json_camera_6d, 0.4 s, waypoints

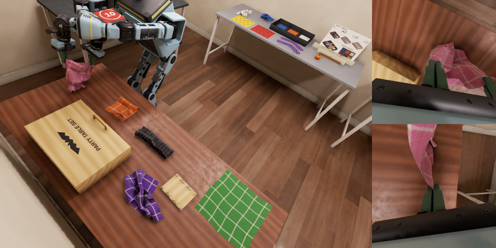R -614 -396 1291, -52 59 62, -79 -61 -8, 2. L -700 -366 1148, -34 72 60, 42 -45 79, 2. Base. Camera 1005, 19 -62 -76
{"right": {"position": [-0.614, -0.396, 1.291], "rotation": [-0.331, 0.531, -0.780, -0.790, -0.608, -0.078], "gripper": 0.002}, "left": {"position": [-0.700, -0.366, 1.148], "rotation": [-0.839, -0.523, 0.151, 0.423, -0.452, 0.785], "gripper": 0.002}, "base": [0.000, 0.000, 0.000]}

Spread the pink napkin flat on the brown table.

{"right": {"position": [-0.592, -0.435, 1.267], "rotation": [-0.388, 0.518, -0.763, -0.808, -0.589, 0.011], "gripper": 0.001}, "left": {"position": [-0.691, -0.385, 1.127], "rotation": [-0.890, -0.453, 0.042, 0.303, -0.521, 0.798], "gripper": 0.000}, "base": [0.000, 0.000, 0.000]}
